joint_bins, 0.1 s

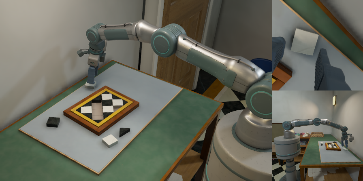R joints 5 77 34 -7 58 153, 849 -93 74, 19 -12 -97, 42 -89 19, 54. Torso joints 231. Base. Camera -73 1024 972, 43 -71 -56, -83 -55 6

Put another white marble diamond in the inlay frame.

128 127 130 129 126 128 152 128 128 128 128
